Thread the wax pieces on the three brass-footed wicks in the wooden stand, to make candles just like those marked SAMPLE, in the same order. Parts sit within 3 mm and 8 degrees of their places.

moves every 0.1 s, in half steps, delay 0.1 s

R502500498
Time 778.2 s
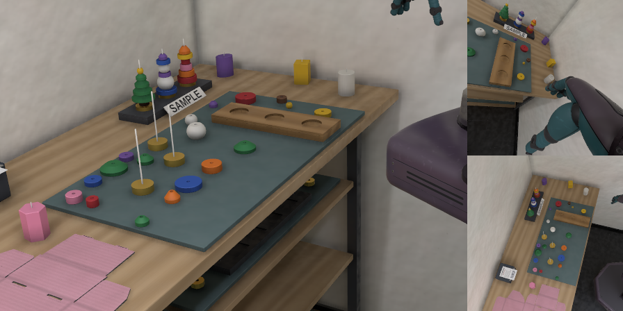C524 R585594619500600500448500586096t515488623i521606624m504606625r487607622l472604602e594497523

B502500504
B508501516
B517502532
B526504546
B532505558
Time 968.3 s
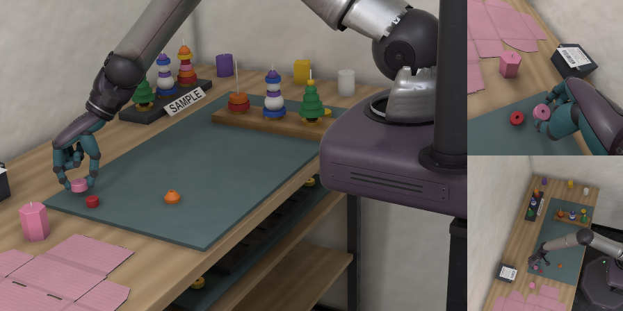C524 R416652574502599483401500487015t515526624i515567625m506544567r490540560l479540554e498538568

R579438593
R583442597m500500497l500501498
R584446601
R586450602t501508498m500501498r499501499
R586452602
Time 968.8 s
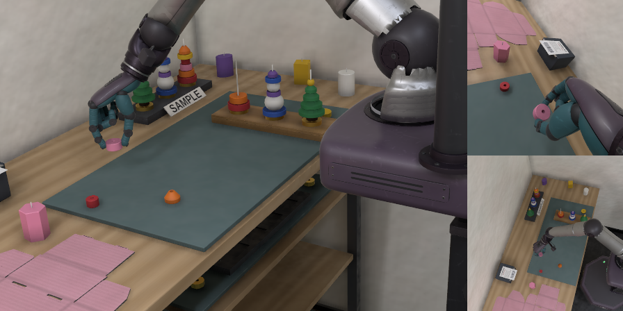C524 R433640593502599483401500488015t515526624i515567625m507544564r491541557l479541551e509529573

R588454600
R588456602r500501499l500501500e540486524
R588458602
R586460602
R586462602
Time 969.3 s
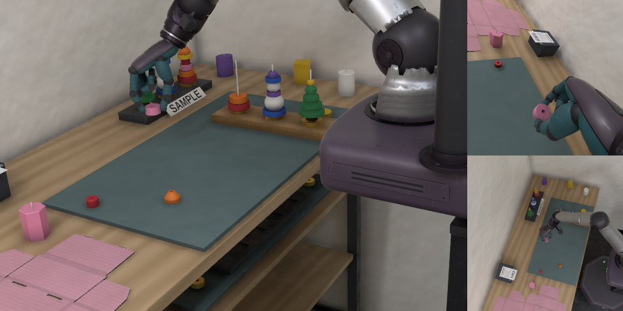C524 R451631614502598483401500488015t515526624i515567625m506545563r490542556l478542551e520524578

R588464604
R588466604
R588466602
R588468602
R590470602e528524542
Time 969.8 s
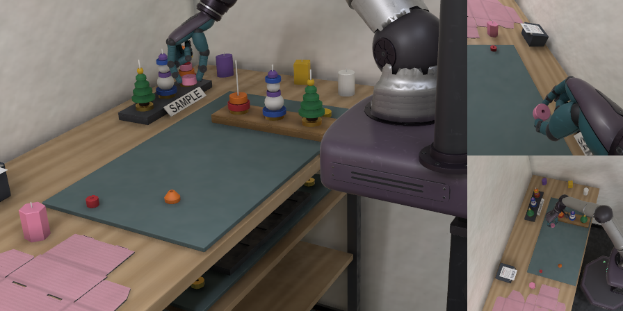C524 R469624636502598483401500487015t515526624i515567625m506545563r490542556l478542551e528525586

R590474604
R590476604
R581484595
R567492576
R547500552
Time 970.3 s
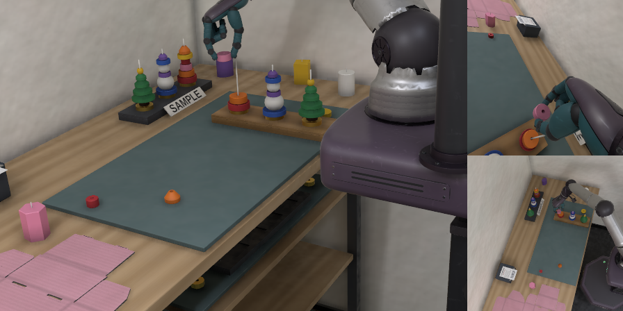C524 R488619657502598483401500487015t515526624i515567625m506545563r490542556l478542551e535531596

R529506531
R516508517
hold
hold
hold
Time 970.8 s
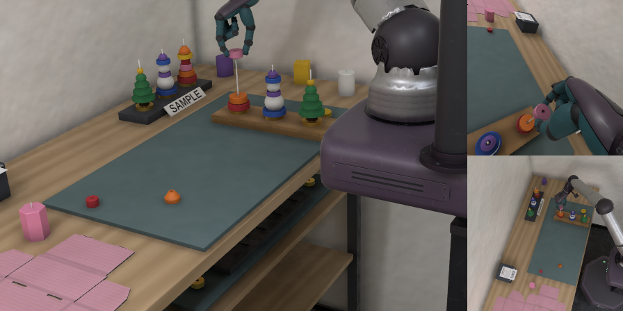C524 R493620663502598483401500487015t515526624i515567625m506545563r490542556l478542551e538536600

hold
hold
hold
R499498494
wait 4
R500502498
R500506498
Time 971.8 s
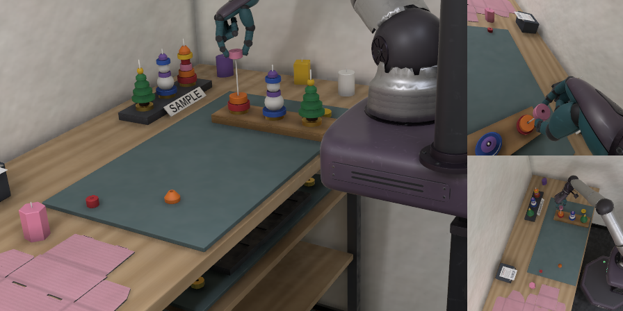C524 R493620663502598483401500487015t515526624i515567625m506545563r490542556l478542551e538536600

R500510498
R500512498
R502514498
R502518496
R502522496
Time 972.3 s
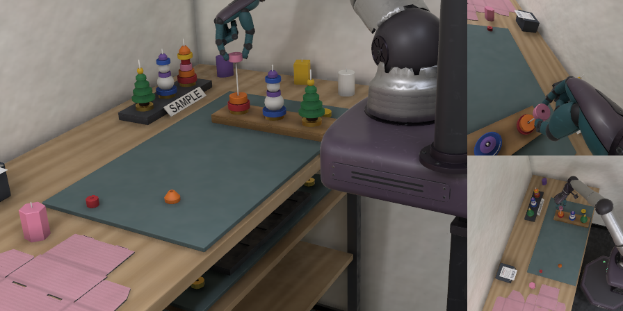C524 R492623663502598483401500487015t515526624i515567625m506545563r490542556l478542551e538537601

R500528496
R500542498
R500558498
R502568498
R502568498e490536517
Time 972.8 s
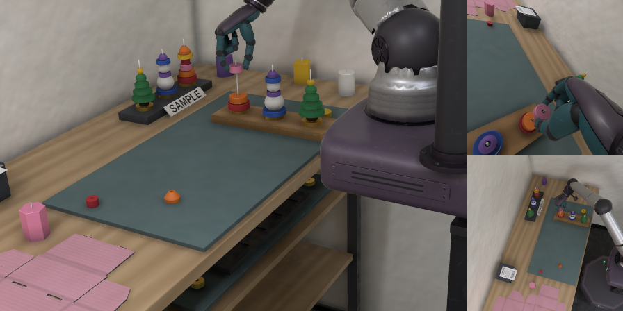C524 R492630663502598483401500487015t515526624i515567625m506545563r490542556l478542551e538540603

R502556498
R500542498
R500524498
R502516498t501506499i501494499r500501500
Rt500502500i500498500
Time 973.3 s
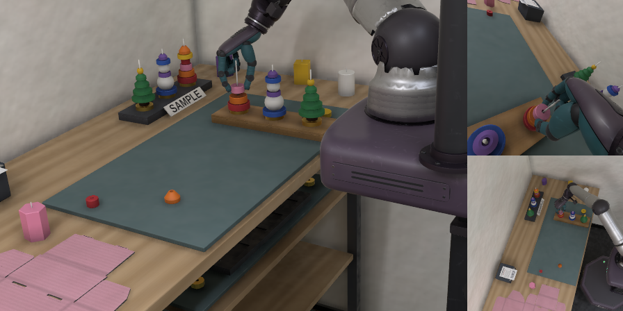C524 R492642663502598482401500487015t515526624i515567625m506545563r490542556l478542551e536546606

Rt500499500i500501500r500499500
R500500496t500497500i500503500r500499500
Rt500495500i500505500
Rt500493500i500507500m500499505r500499502l501498502
Rt500496500i500505500m500498507r500499506l500499503
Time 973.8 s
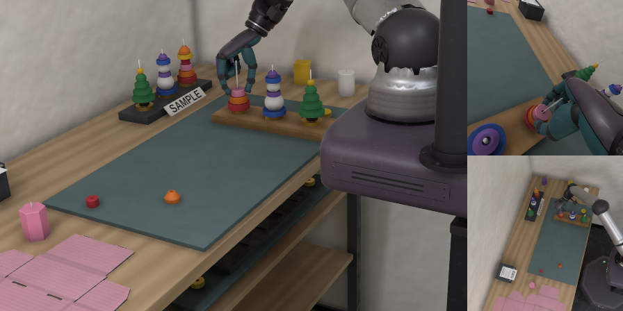C524 R492643663502598483401500487020t515523624i515570625m506545563r490542556l478542551e536547606

Rm500498508r500499506l501498506
Rm500500506l500499505
Rt500499500m500501504r500500502l500500503
Rm500501503r500500502l500500502
Rr500500502l500500502
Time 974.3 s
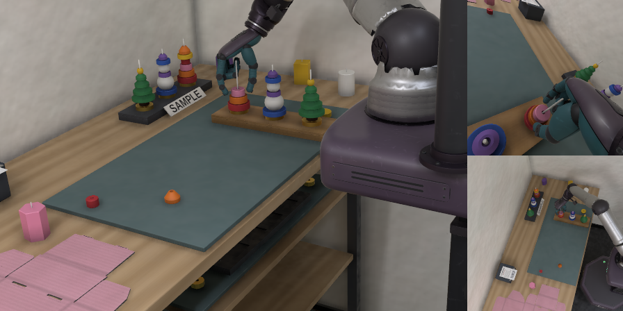C524 R492643663502598483401500487026t515519624i515575625m506543572r490541563l478540557e536547606

Rr500500502
Rr500500502
hold
R502492498
R502478498
R502456498
R502432498
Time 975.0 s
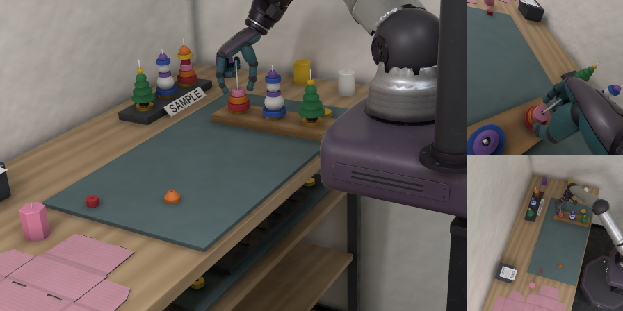C524 R492641663502598483401500487026t515518624i515575625m506543574r490540566l478540559e536546606

R488430479t500502500i500498500
R465446443t500506500i500493499m500500498r500500498l501500499
R441474409t500501500i500498500m499500500r499500500l501499500
R428494390t500505499i500495499m500500499r500500499l501500499e465444443
R425508384t500501500i500499500m500500501r500500501l500500501
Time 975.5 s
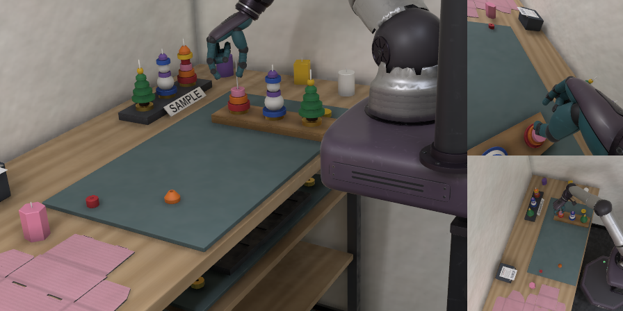C524 R486631654502598483401500487021t515521624i515571625m506543573r490540565l479539559e535536599

R425514384t500505499i500495499m500500499r500500499l500500499
R427516384t500499500i500500501m500500501r500500501l500500501
R427518386t500504500i500496500m500500499r500500499l500500499
R425520384t500498501i500503501m500500501r500500501l500500501
R425522386e464484457
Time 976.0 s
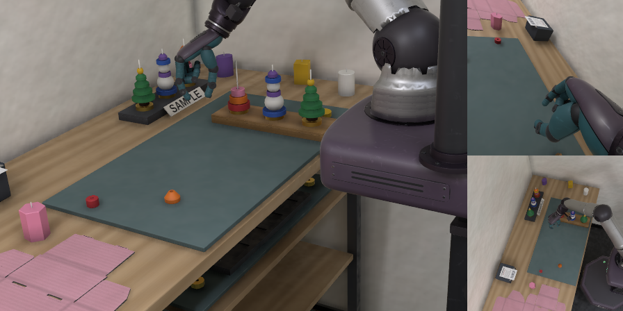C524 R469634630502598483401500487016t515525624i515568625m506543573r490540565l479539559e529527589

R425522384
R427522386
R427522386
R427524386
R425524386
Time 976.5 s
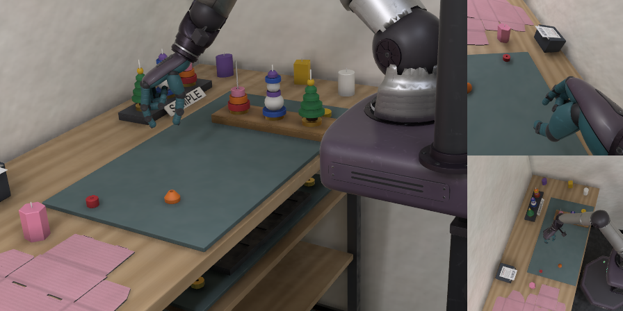C524 R453639607502598483401500487020t515523624i516571626m506543574r490540566l479539560e521524580

R427526386e456508464
R427526388
R429528386
R427528388
R427530388
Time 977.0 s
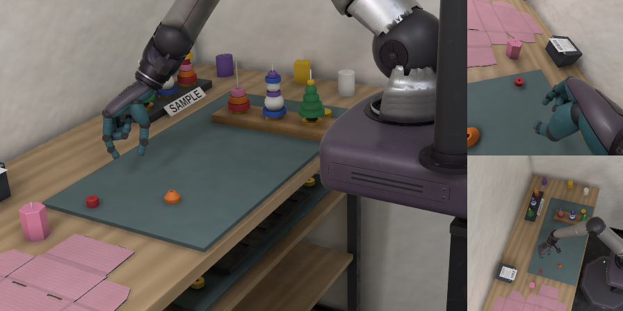C524 R437645583502598483401500487020t515523624i516571626m506543574r490540566l479539560e513526573

R434528400
R448524418e459524468
R465518443
R479512464
R488508479
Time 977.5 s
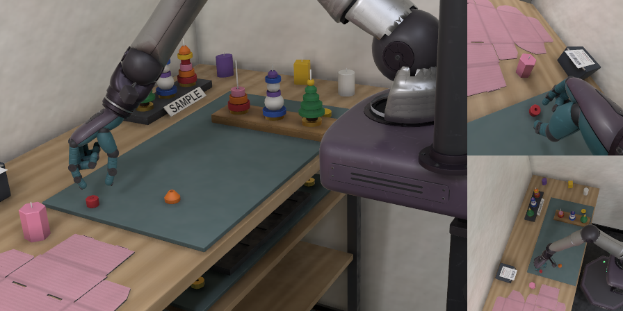C524 R424651566503598483401500487020t515523624i516571626m506543574r490540566l479539560e503531567

hold
hold
hold
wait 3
R504498502
R504498504
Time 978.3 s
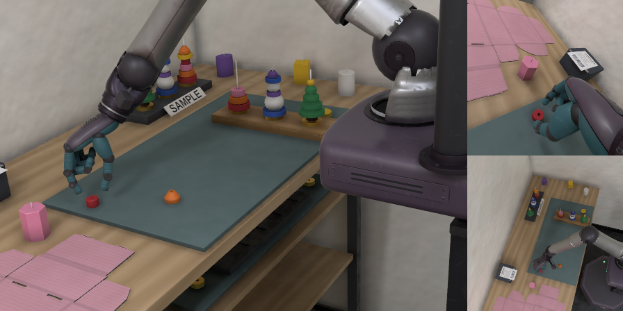C524 R423652564502598483401500487020t515523624i516571626m506543574r490540566l479539560e502532566

hold
hold
hold
R500510500
R498522500t500501500i500498500
R500532500t500506499i500494499m500500499r500500499l500500499
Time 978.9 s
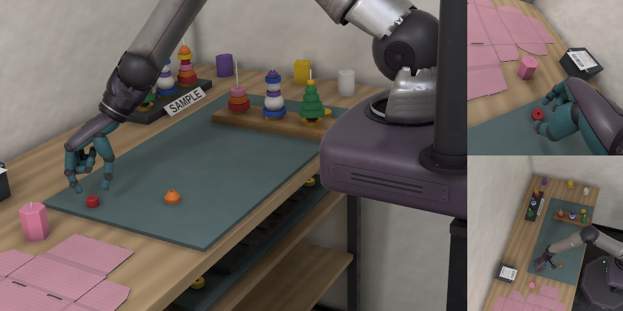C524 R423652564502598483401500487020t515523624i516571626m506543574r490540566l479539560e502532566

R500530500t500505500i500495500m500500501r500500501l501500500
R502524500t500504500i500495500r500500501
R502516500t500502500i500496500r500500501
Rt500503500i500495500
Rt500503500i500495500
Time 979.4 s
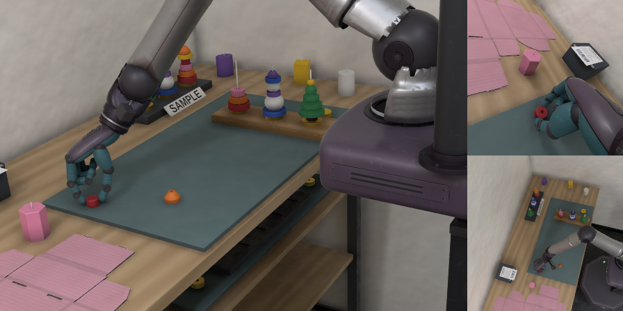C524 R423658564502598483401500487012t515528624i516565626m506543574r490540567l479539560e500537570

Rt500501500i500498499r500500499
Rt500504499i500494498m500500498r500500498l500500499
Rt500508498i501492497m500500497r500500497l500500497
Rr500500497
R504496502i501491498m500500497r500500497l501500497
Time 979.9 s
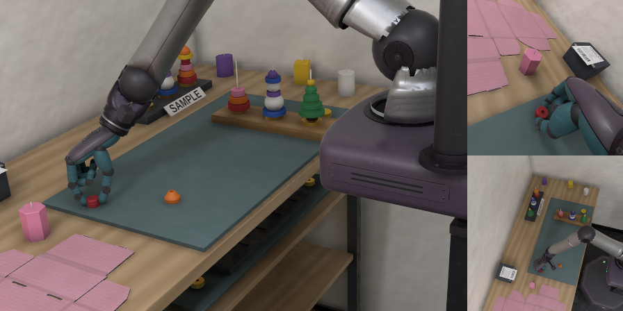C524 R423658564502598483401500487009t515529624i515563625m506543573r490540564l479539558e500537570

R504486504t501508498i501492498m500500497r500500497l501500498
R507474507m500500497r500500497l501500498
R511460513500502500500m500500497r500500497l500500498
R523446532
R539432557500504500500m500500497r500501497l500500498
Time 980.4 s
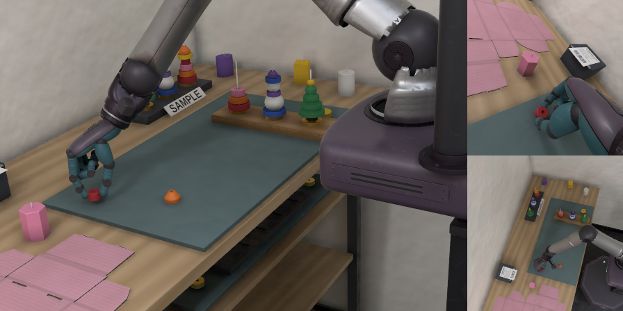C524 R424654565502598483401500488009t515529624i515562625m507544568r490540560l479539554e502534569

R558426581500506500500e550444499
R569430596500508500500m500500497l500501498e555448505
R574436602500508500500e553456509
R574446608500508500500m500501497r499501499e551466513
R574450608498508500500
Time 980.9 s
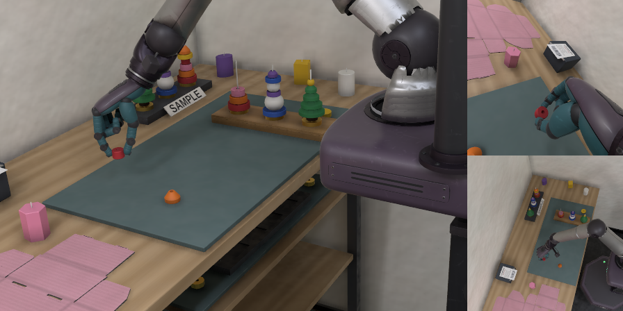C524 R436640583501599483400500493009t515529624i515562625m507544565r491541558l479540552e512524569

R576456609500508500500l500501499
R578458609500508498500r500501499
R579462611500508498500
R579464611500508498500
R579468611500508500500
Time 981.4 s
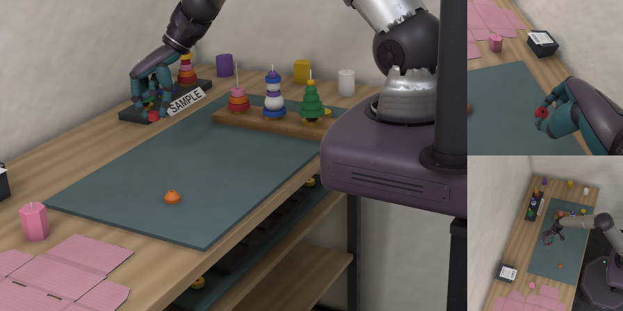C524 R452631605500598483400500499010t515529624i515562625m507545563r490542556l478541551e522519573

R579468611500508500500e529502529
R579470611500508500500e525506532
R579472613500508500500e521512534
R579474611500508500500
R579476613500510500500
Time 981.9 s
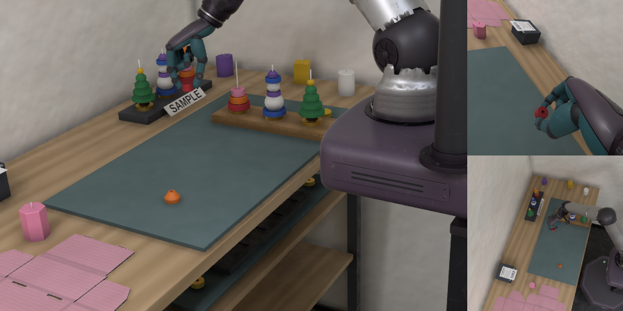C524 R468625629499598483400500505010t515529624i515562625m507545563r490542556l478541551e529519579

R581478613500510500500
R579480613500510500500
R581482613500508500500
R572486602500508500500
R560490581
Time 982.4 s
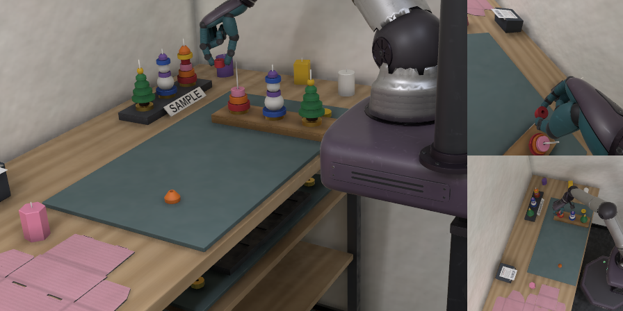C524 R485621653498598482401500511010t515529624i515562625m507545563r490542556l478541551e535524589

R541494556500504500500
R527498536
R516500521
R509500509
hold
